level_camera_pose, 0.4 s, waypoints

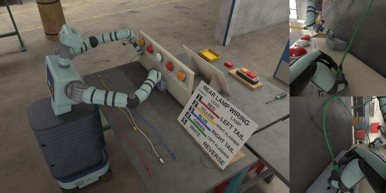R 77 1053 1399, 47 82 32, -61 4 79, 5, tips 17 27 91, 15 50 92, 6 38 52. L -28 968 1687, 54 82 19, -33 0 94, 4, tips 18 -27 91, 15 -50 92, 5 -38 53. Base. Camera 1089, 0 65 76, 100 1 0
R519763600547582532439504579005t500500500i500500500m500500500 L493742672554582519467500594004t500500500i500500500m500500500 B500500500

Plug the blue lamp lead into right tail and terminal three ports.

R519762599548582532440504580007t499499500i500503499m500498505 L492741671554582519467500594008t498501500i500497499m500500504
